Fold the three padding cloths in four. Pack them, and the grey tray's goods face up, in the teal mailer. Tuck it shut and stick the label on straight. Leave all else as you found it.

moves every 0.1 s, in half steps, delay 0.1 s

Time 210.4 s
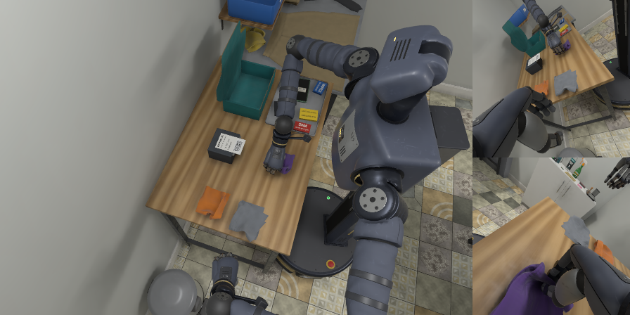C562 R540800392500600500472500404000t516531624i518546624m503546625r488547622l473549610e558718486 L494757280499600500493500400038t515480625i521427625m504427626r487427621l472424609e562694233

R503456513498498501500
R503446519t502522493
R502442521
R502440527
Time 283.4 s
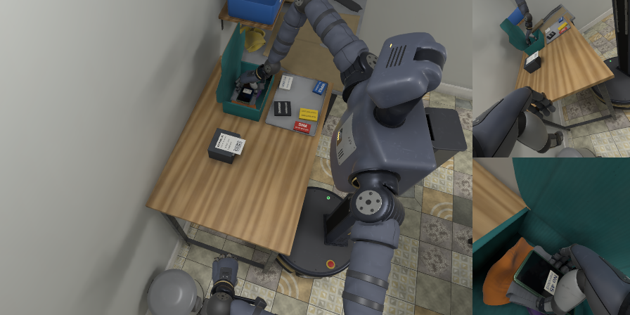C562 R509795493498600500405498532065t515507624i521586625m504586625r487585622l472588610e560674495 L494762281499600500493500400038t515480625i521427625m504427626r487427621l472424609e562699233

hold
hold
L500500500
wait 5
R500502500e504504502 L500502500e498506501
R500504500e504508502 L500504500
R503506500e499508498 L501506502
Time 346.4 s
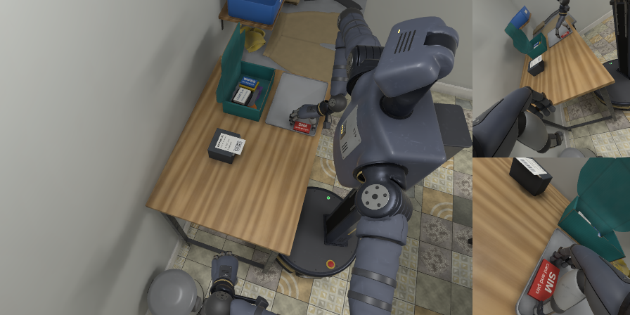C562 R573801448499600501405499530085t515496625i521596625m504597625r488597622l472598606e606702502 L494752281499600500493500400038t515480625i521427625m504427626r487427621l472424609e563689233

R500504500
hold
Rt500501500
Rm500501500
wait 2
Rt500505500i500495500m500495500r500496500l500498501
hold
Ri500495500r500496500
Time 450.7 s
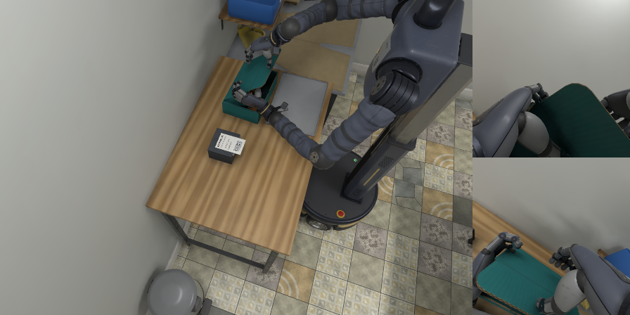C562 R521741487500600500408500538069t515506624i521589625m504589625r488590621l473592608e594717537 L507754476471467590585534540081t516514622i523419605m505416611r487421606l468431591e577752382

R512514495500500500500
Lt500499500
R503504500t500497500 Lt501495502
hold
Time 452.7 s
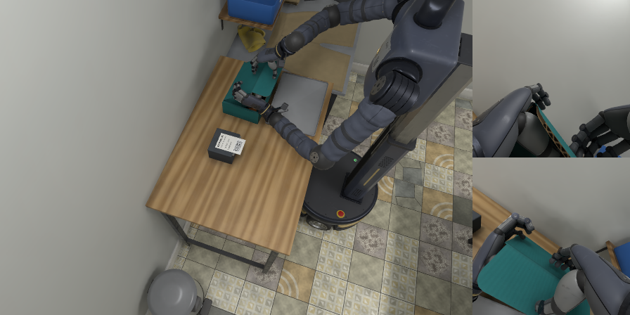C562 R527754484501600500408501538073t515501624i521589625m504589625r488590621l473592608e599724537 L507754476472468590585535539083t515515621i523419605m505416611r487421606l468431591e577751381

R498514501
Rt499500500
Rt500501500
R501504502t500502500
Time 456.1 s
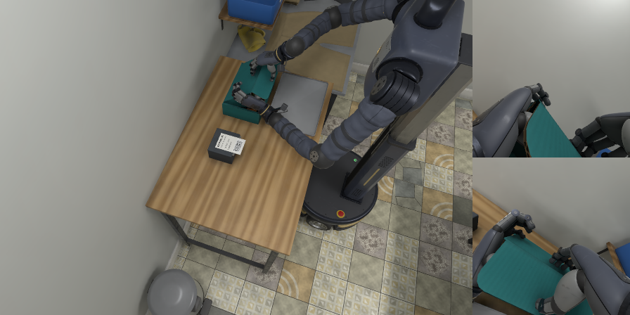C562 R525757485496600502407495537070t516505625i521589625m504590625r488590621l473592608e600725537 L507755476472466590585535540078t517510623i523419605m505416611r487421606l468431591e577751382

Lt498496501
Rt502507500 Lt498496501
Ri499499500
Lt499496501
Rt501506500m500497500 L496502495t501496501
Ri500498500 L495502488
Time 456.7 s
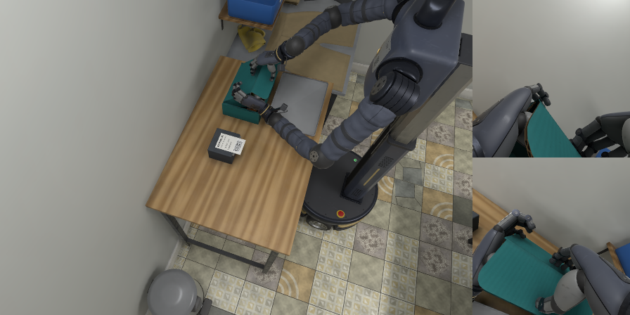C562 R525757485496600502407495537069t516506625i520590625m504590625r488590621l473592608e600725537 L507755476472467590585535539077t516509624i523419605m505416611r487421606l468431591e577751382

Rt501505500 L493504480t502496501
L491504471t503496501
L491504474t503496501
L496502485
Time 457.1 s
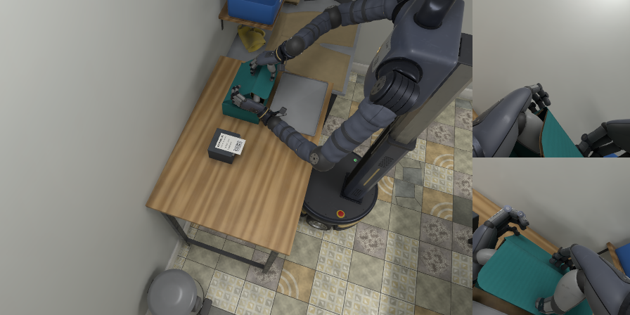C562 R525757485496600502407495537069t516505624i521589625m504590625r488590621l473592608e600725537 L505756470472467590585535540074t518507624i523419605m505416611r487421606l468431591e577751379

Rt501505500 Lt501496501
hold
R500500500500500500500t500504500 Lt499496501
hold
Rm499497500 Lt498496501
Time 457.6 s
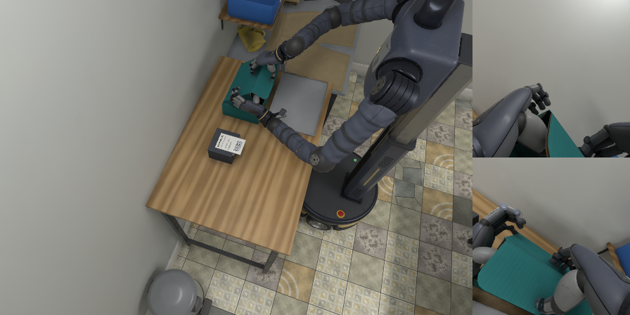C562 R526757485496600501407496537069t515506624i521589625m504590625r488590621l473592608e600725537 L505756470472467590585535540073t518506625i523419605m505416611r487421606l468431591e577751378

hold
Ri501499501 Lt498496501
Lt501499500
Rt500503500 Lt507514495
Ri500499500 Lt510522491
Rm501498499 Lt508521491
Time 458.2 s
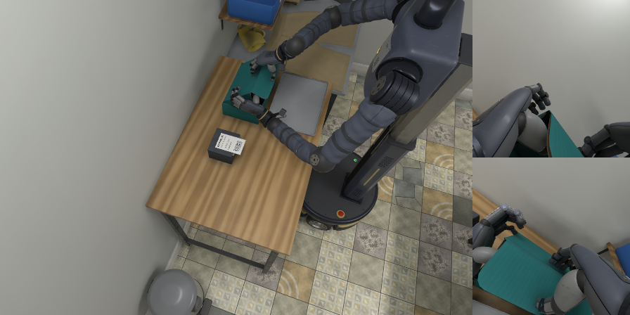C562 R526757485496600501407496537069t515505624i521589626m503588626r488590621l473592608e600725537 L505756470472467590585535540085t523518621i523419605m505416611r487421606l468431591e577751378

Lt496512494
Rt500504501 Lt491502499
Ri500501499
Lt496498501
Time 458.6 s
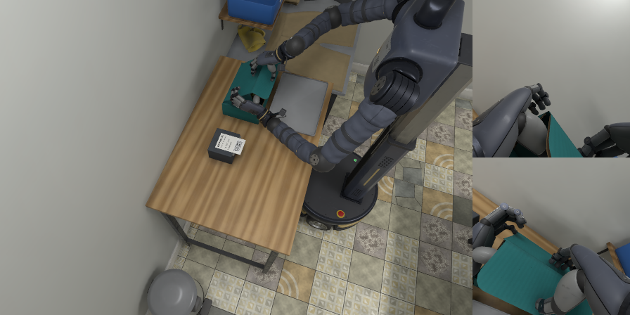C562 R526757485496600501407496537069t515504624i521588626m504587625r488590621l473592608e600725537 L505756470472467590585535540095t519528616i523419605m505416611r487421606l468431591e577751378

Ri500501500m500501501
Rm500502501
hold
Rt500502500
Rt500504500i500498500m500499500
Rt500508500i500496500m500498500
Rt500510500i500495500m500497500 L499502493
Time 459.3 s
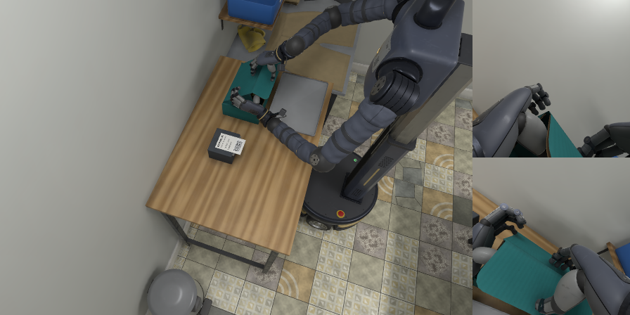C562 R526757485496600501407496537068t515504625i521587626m504588626r488590621l473592608e600725537 L505756470472467590585535540094t517527617i523419605m505416611r487421606l468431591e577751378

Rt500501500i500502500m500501500 L497502484499500498500
Rt500499500 L494504474497500497500
L492506462499500496500
L490508454498500491500
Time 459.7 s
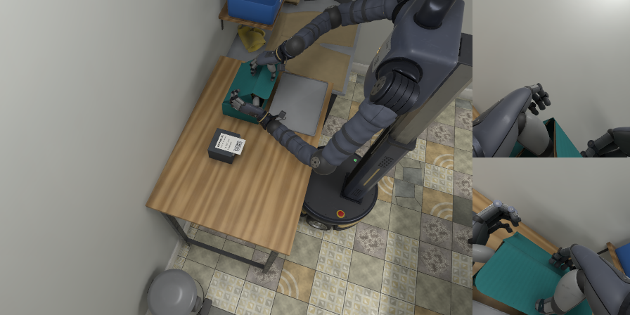C562 R525757485496600501407496537072t515502624i521589626m504589626r488590621l473592608e600725537 L504757465471468590586533539094t517527617i523419605m505416611r487421606l468431591e577750374

Rt500502500 L489510447496500485500
Rt500503500 L487510445493500482500
Rt500504500 L487510445493500480500
L489506449493500480500
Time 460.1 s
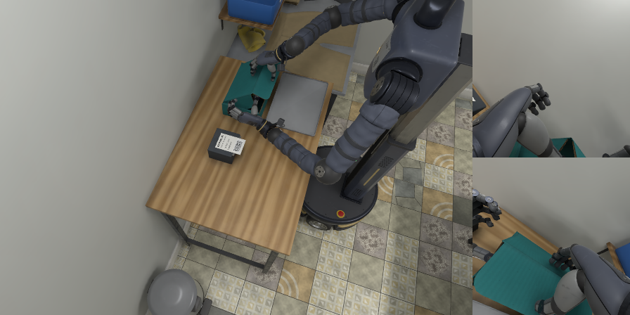C562 R526757485496600501407496537072t515502624i521589626m504589626r488590621l473592608e600725537 L501759452467477592590522538094t517527617i523419605m505416611r487421606l468431591e579747362

R498502501t500504500 L492504454493500480500
Rt500505500 L494500458493500480500
L495496460493500480500e510474453
L497490466492500481500e511474454
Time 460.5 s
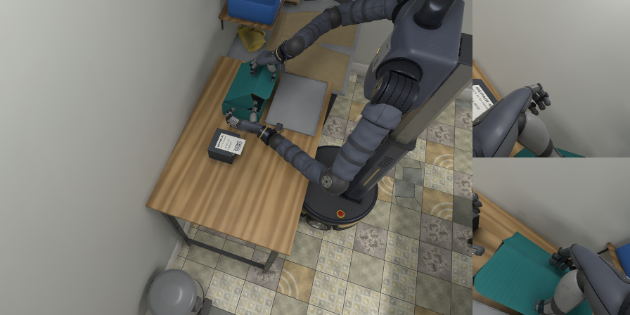C562 R526757485496600501407496537072t515503624i521589626m504589626r488590621l473592608e600725537 L500759444465486592592512537094t517527617i523419605m505416611r487421606l468431591e582742351

Rt500506501 L501484473493500482500e513478460
L503482479497500487500
L504484486498500491500
Rt500506500 L500490494498500494500
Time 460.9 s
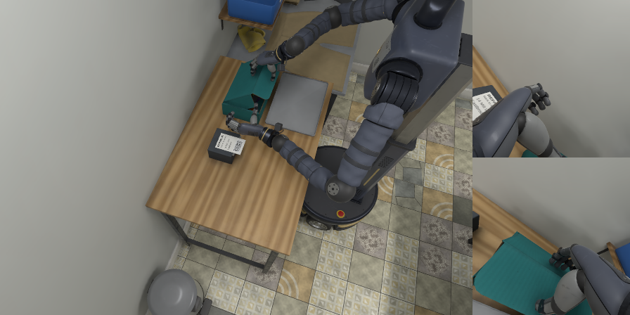C562 R526757485496600501407496537071t515503624i521589626m504589626r488590621l473592608e600725537 L500756439464494593593503537094t517527617i523419605m505416611r487421606l468431591e585738344

L499496498
Rt501506500
Rt501507500
hold
R497504503
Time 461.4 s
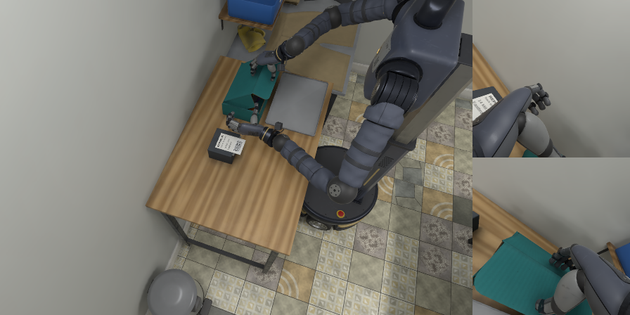C562 R526757485496600501407496537070t515504624i521589626m504589626r488590621l473592608e600725537 L500756438464494593593503537094t517527617i523419605m505416611r487421606l468431591e585737344

R497506503501498504500
R495510504502496506500
R494512505504496507500
R494514505504496507500t500506501
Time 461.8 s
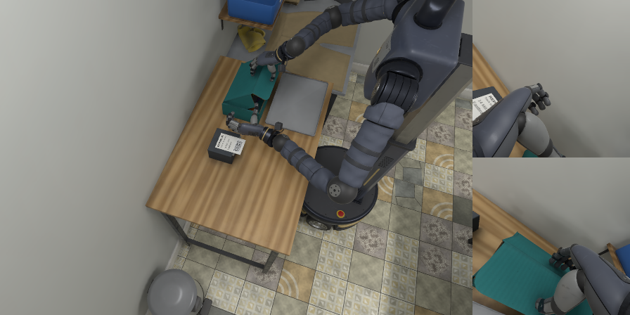C562 R525758485493600502407493535069t516505624i521589626m504589626r488590621l473592608e601726538 L500756438464494593593503537094t517527617i523419605m505416611r487421606l468431591e585737344

R494516505503498510500t499505501
R495516504505500512500
R494516502505500512500t499503500
R494516502503500513500
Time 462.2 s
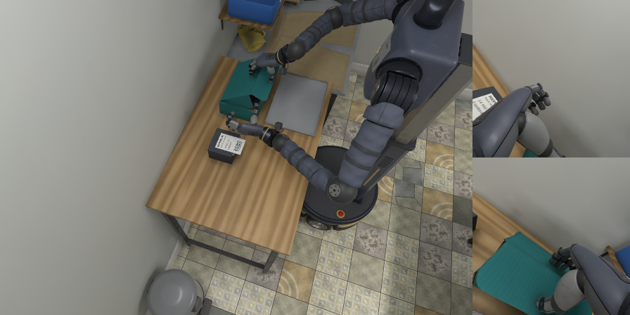C562 R524761486486599505407485534068t515507625i521589626m504589626r488590621l473592608e603728539 L500756438464494593593503537094t517527617i523419605m505416611r487421606l468431591e585737344

R494520502503500513500t500502500
R494522502505500512500
R493524504505500512500t500502500
R493524504505500512500t500502500
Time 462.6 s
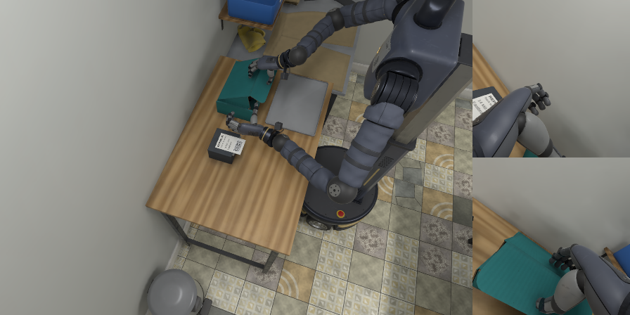C562 R522765487478597508409477533069t515506625i521589626m504589626r488590621l473592608e606730539 L500756438464494593593503537094t517527617i523419605m505416611r487421606l468431591e585737344

R491524502503500510500
R491520502t500501500
R494514502501500504500
R498508501
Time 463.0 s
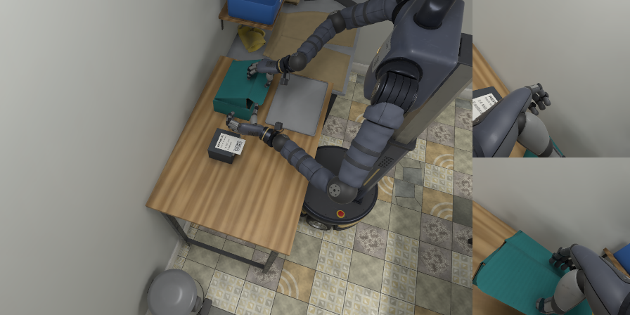C562 R521769487473596510410471533070t515505624i521589626m504589626r488590621l473592608e607732538 L500756438464494593593503537094t517527617i523419605m505416611r487421606l468431591e585737344

R498504501t501502500
hold
hold
Lt511491504
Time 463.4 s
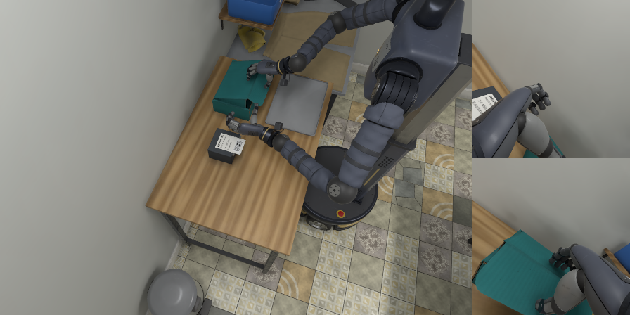C562 R520770487472595510410470533071t515504624i521589626m504589626r488590621l473592608e607732538 L500756438464494593593503537094t517526617i523419605m505416611r487421606l468431591e585737344

Rt501503500 Lt545458504
Lt560422487
Lt538399464
Rt501504500 Lt508421463
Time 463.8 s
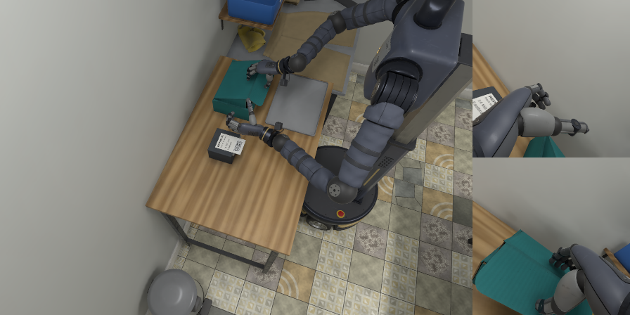C562 R521770487472595510410470533071t515504624i521589626m504589626r488590621l473592608e607732538 L500756438464494593593503537003t581436598i523419605m505416611r487421606l468431591e585737344

Lt488456476
hold
Lt491492496l499500500
Lt495495497l499500500
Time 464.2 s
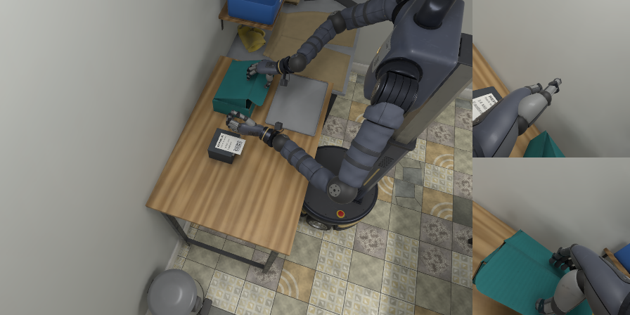C562 R521770487472595510410470533070t515504624i521589626m504589626r488590621l473592608e607732538 L500756438464494593593503537000t567408582i523419605m505416611r487421606l468431591e585737344

hold
R498502501500500500500 L497502505
R498500501499500498500t501504501 L492504512499502498500
R497498500498500494500e491490502 L487508522498504494500
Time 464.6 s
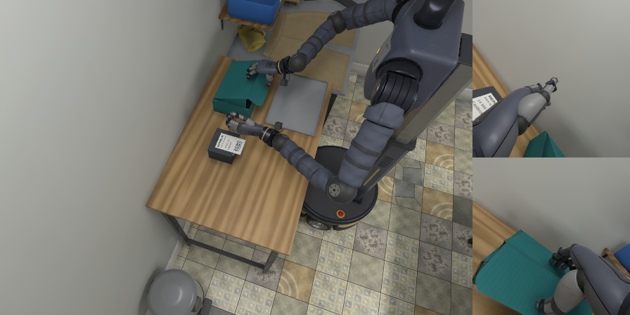C562 R521770487473596510410472533070t515504624i521589626m504589626r488590621l473592608e607732538 L499756440465495593593502536000t564405580i523419605m505416611r487421606l468431591e584738345

R497496500498500491500 L484514527496506493500
R496496501497500490500 L479516534495508491500
R496496501495500488500 L474518538495508488500
R497496503496500485500t500503500 L473518539495508488500
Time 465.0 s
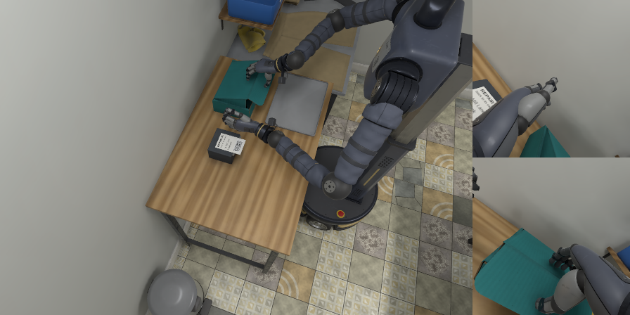C562 R520769487481598507408480533069t515505625i521589626m504589626r488590621l473592608e605730538 L495760448470500595595496530000t564404580i523419605m505416611r487421606l468431591e580740350

R497494503496500485500 L471520537494508490500
R496494501495500488500t500502500 L470520536494508490500
R497494500495500488500 L470520533495508488500
R498494501497500487500t500501500 L470520533495508488500
